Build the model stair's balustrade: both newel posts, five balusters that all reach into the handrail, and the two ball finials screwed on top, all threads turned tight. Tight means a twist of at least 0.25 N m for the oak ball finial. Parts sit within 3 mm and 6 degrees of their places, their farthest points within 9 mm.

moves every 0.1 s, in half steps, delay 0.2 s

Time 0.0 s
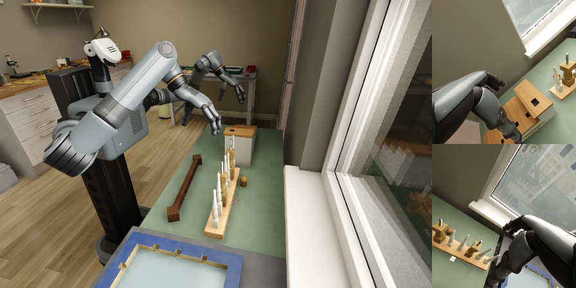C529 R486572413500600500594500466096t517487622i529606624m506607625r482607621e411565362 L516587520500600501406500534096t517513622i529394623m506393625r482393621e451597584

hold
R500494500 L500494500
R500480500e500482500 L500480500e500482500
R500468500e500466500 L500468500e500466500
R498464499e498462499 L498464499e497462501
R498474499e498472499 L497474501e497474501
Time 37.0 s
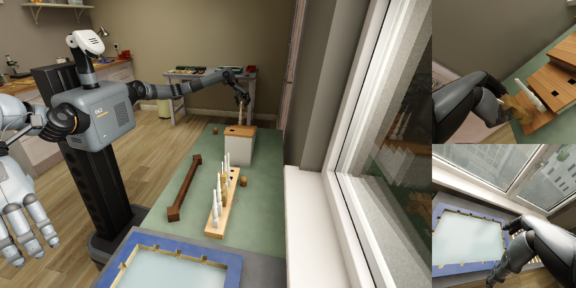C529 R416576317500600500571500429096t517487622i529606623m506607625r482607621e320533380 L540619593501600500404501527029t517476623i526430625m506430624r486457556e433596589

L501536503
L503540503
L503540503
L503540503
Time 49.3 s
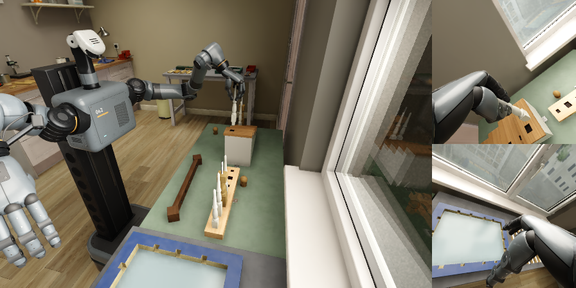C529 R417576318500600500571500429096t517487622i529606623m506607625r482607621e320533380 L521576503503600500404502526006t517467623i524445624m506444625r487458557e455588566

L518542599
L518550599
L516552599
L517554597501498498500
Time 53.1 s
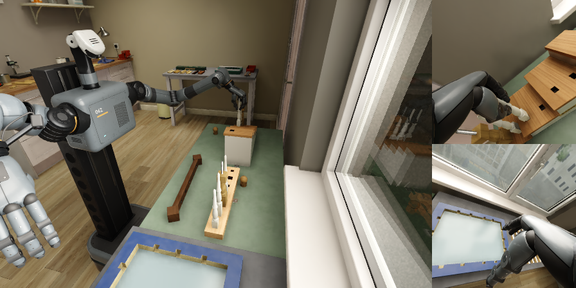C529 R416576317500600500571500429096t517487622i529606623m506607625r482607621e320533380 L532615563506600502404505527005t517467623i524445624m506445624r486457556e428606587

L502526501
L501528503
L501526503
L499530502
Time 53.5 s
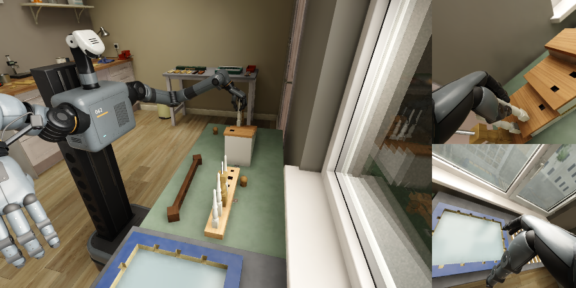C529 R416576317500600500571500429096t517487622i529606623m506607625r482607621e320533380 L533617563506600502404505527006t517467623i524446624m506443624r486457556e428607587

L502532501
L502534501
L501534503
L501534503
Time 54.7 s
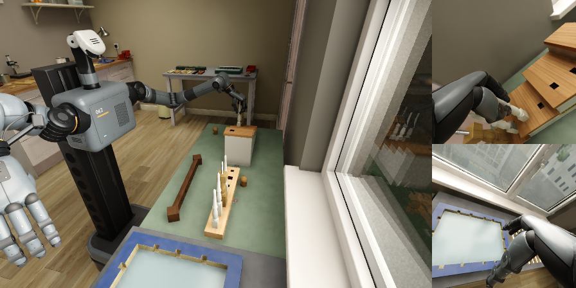C529 R417576318500600500571500429096t517487622i529606623m506607625r482607621e320533380 L533620564506600501404505527006t516466623i524445624m506442625r486457556e427609587

L500504500499500502500t501491498m500507498
Lt500496499i500502499m500503499
Lt500501500i500499500m500499500
L500502500
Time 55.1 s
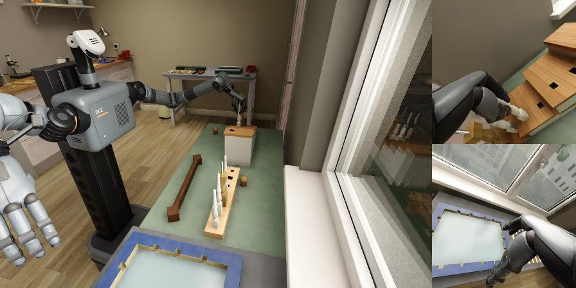C529 R417576318500600500571500429096t517487622i529606623m506607625r482607621e320533380 L533620564505600501404505527008t516467623i524444624m506442625r486457556e427609587

Lt500502500i500498500m500498500
L500498500t500502500i500498500m500498500
L499486502t500504500i500496500m500496500
L500468500t500509500i501489500m500490499r500502504
L500444500t500506500r500503506
L499424497i501492501m500495500r500502508
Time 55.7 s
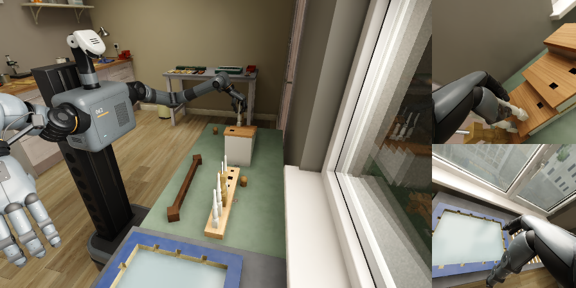C529 R417576318500600500571500429096t517487622i529606623m506607625r482607621e320533380 L533618564505600501404504527018t516472623i525439624m506436625r486458557e428607587

L498416490
L496418479t501500500r500500504
L492436457
L489458434499500502500r500500502
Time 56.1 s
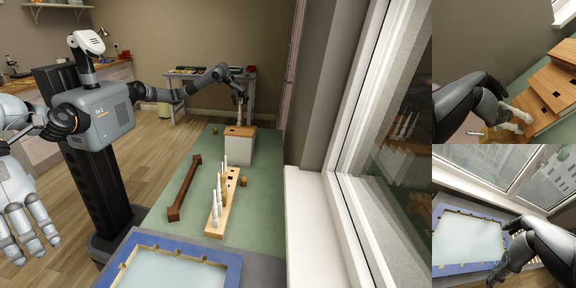C529 R417576318500600500571500429096t517487622i529606623m506607625r482607621e320533380 L532603562505600501404505526029t516476623i526431625m506431625r487460565e433600587

L485484413
L482498401
L481506394499500502500
L481506394
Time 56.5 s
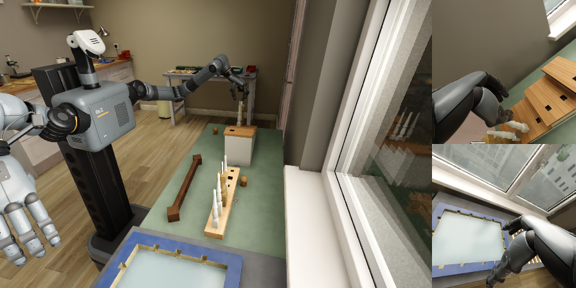C529 R417576318500600500571500429096t517487622i529606623m506607625r482607621e320533380 L529596547504600501404504526029t517476623i526431625m506431625r487460567e437599584

L481506394
L479506393499500502500
L481506394
L481506394
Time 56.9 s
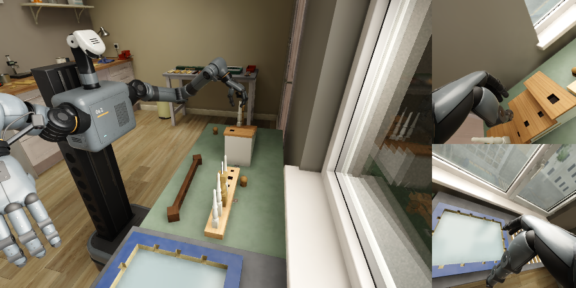C529 R417576318500600500571500429096t517487622i529606623m506607625r482607621e320533380 L525597524503600501403503526029t517476623i526431625m506431625r487460567e444600577

L480506391497500501500
L479506393
L479506393499500502500
L479506393
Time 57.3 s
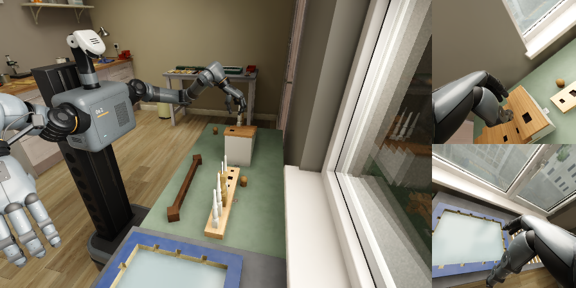C529 R417576318500600500571500429096t517487622i529606623m506607625r482607621e320533380 L520598501502600500403502526029t517476623i526431625m506431625r487460567e451600566

L482506392
L481506394
L479506393499500502500
L479506393
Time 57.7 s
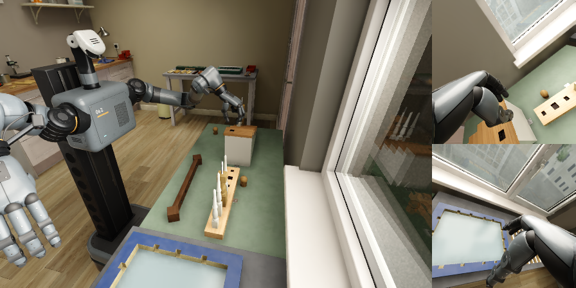C529 R417576318500600500571500429096t517487622i529606623m506607625r482607621e320533380 L515600477501600500403501526029t517476623i526431625m506431625r487460567e458600551

L479506393497500501500e517486425
L478508395
L480508395
L481510398
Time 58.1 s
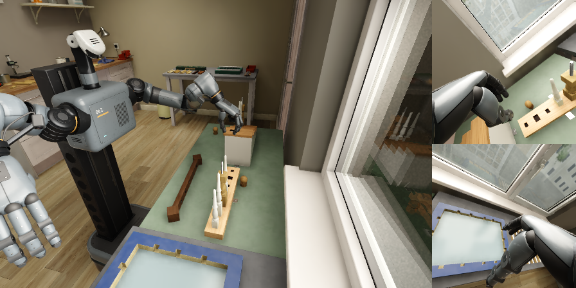C529 R417576318500600500571500429096t517487622i529606623m506607625r482607621e320533380 L511601454500600500403500525029t517476623i526431625m506431625r487460567e462597534

L484520412
L485534430499500502500
L491552455
L495566476
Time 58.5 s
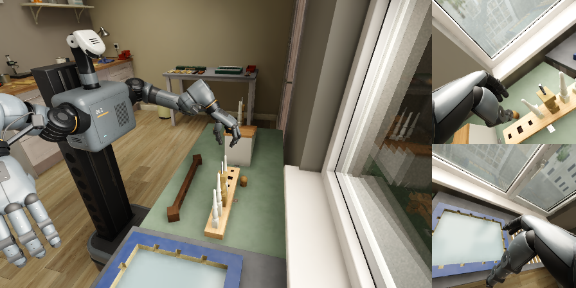C529 R417577317500600500571500429096t517487622i529606623m506607625r482607621e320533380 L506605434499600499403500525029t517476623i526431625m506431625r487460567e461596519

L499576493
L501574498e490530518
L502562501
L499548502
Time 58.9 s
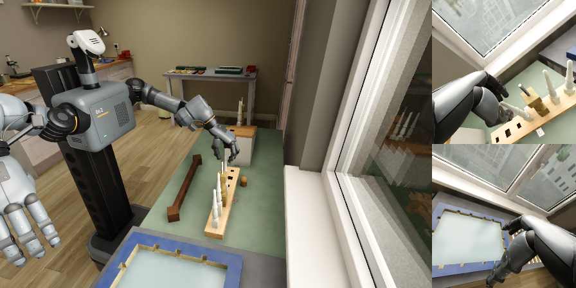C529 R417576318500600500571500429096t517487622i529606623m506607625r482607621e320533380 L505619429499600499403499525029t517476623i526431625m506431625r487460567e459602519

L499532502
L500518500
hold
hold
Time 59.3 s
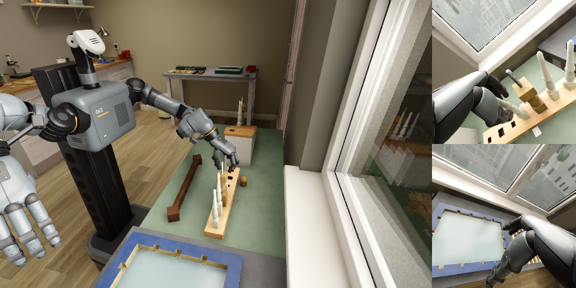C529 R417576318500600500571500429096t517487622i529606623m506607625r482607621e320533380 L505628429499600499403499525029t517476623i526431625m506431625r487460567e458605520

hold
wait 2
L502496501t500496500i499506500m500505500
L502494501
L502494501t500496501i499507500m500505500
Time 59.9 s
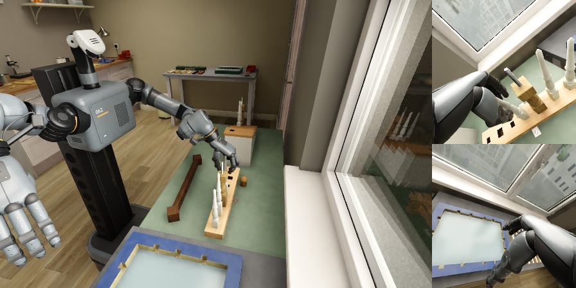C529 R417576318500600500571500429096t517487622i529606623m506607625r482607621e320533380 L506628429499600499403499525024t517474623i525433625m506433625r487460567e458605520

Lt500497501i499507500m500506500
Lt500496500i499507500m500505500
Lt500494500i499507500m500506500
Lt500494499i499507499m500506499
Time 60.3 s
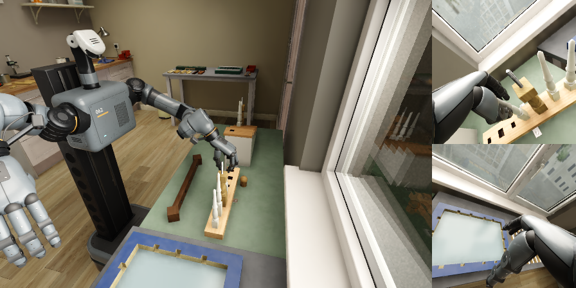C529 R417576318500600500571500429096t517487622i529606623m506607625r482607621e320533380 L506628429499600499403499525012t517470624i524442625m506440625r487460567e458605520

Lt500494500i499506500m500506500
Lt500497499i500503499m500501499
Lt500493498i500504498m500502499r500500499
Lt501489496i500505497m500504497r500500497
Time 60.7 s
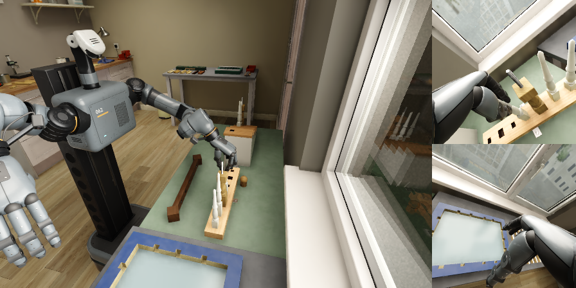C529 R417576318500600500571500429096t517487622i529606623m506607625r482607621e320533380 L506628429499600499403499525007t517468624i524445626m506443625r487460567e458605520

Li500502498
L499496502t502491497i500500499m500503498r500500497
L499488502i500499499r500500497
L499472502i500499499r500500497
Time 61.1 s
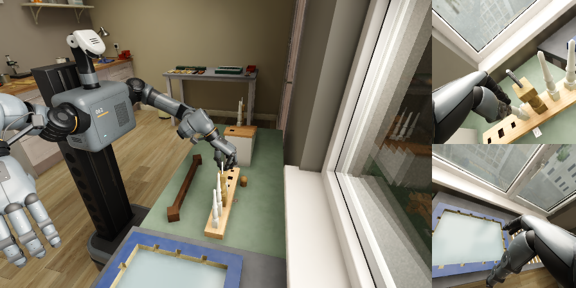C529 R417576318500600500571500429096t517487622i529606623m506607625r482607621e320533380 L506628429499600499403499525005t516467624i524449625m506443624r487460564e458605520

L500456504i500499499r500500497
L504442517
L505432533t501492498i500499499m500504498r500500497
L508428552
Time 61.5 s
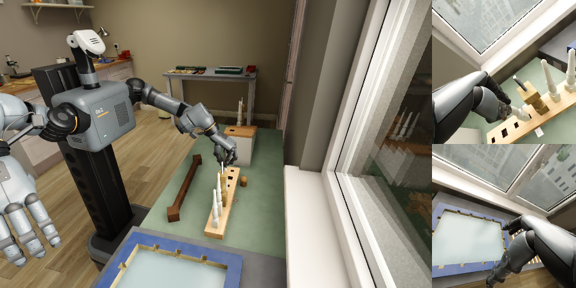C529 R417576317500600500571500429096t517487622i529606623m506607625r482607621e320533380 L506617431499600499403499525004t517466623i524449625m506442624r487460560e459602520

L512428568e513476545
L513432580501500498500i500499499r500499499e511478555
L514434583e507480553
L515436585t501491498i500500499m500505498r500499499
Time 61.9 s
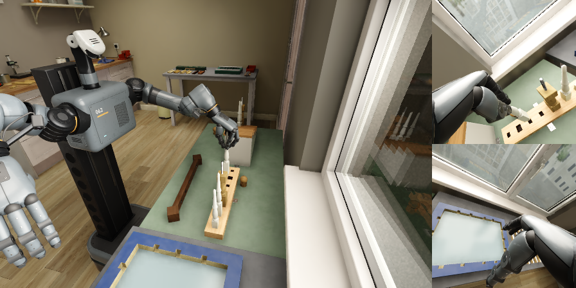C529 R417576318500600500571500429096t517487622i529606623m506607625r482607621e320533380 L509604444500600499403500525004t517466623i524449625m506443624r487459558e462597529

L515434585t501490497i500500499m500506498r500499499
L515436585t501492498i500499499m500504498r500499499
L515436585501500498500i500499499e500472550
L515436585i500499499e498454565
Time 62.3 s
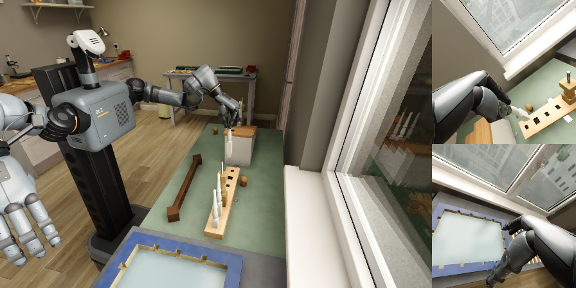C529 R417576318500600500571500429096t517487622i529606623m506607625r482607621e320533380 L512590463500600499403501525003t517466623i524450625m506443625r487458557e462593540

L515438587i500499499m500505498e492446573
L515448591e485452574
L516462594501502498500e478472571
L518482599
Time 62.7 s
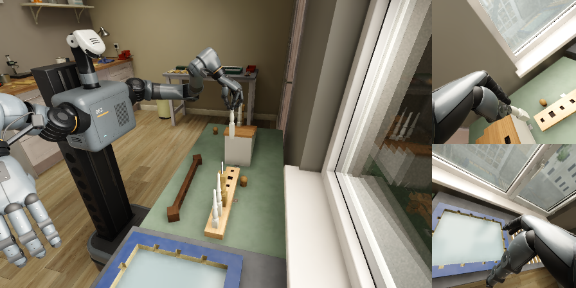C529 R417576318500600500571500429096t517487622i529606623m506607625r482607621e320533380 L516578481501600499403502526003t517466623i524450625m506442624r486458557e461583555

L519498602
L518510604
L518518604t501491497i500499499
L518524604503498499500t501490497i500500499m500506498
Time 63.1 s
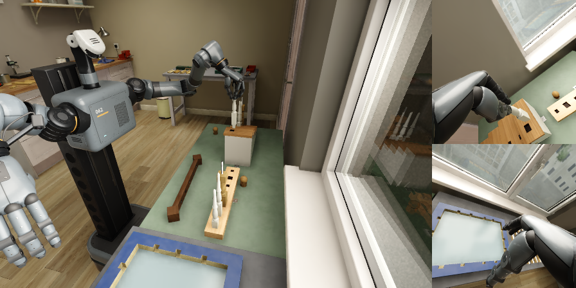C529 R417576318500600500571500429096t517487622i529606623m506607625r482607621e320533380 L520577506502600500404502526003t517466623i524450625m506443624r486458556e454583569

L519526602t501489497i500500499
L519528602501500498500i500500499m500506497
L519528602i500500499
L517528601501500498500i500500499
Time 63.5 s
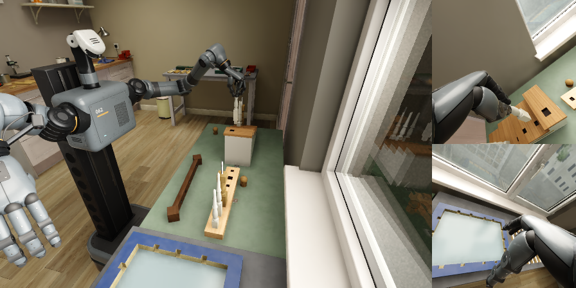C529 R417576318500600500571500429096t517487622i529606623m506607625r482607621e320533380 L524582525503600501403503526003t517465623i524450625m506443625r486458556e445586581

L516530599e465524526
L514540584
L512550564
L507556538i500499499m500507497
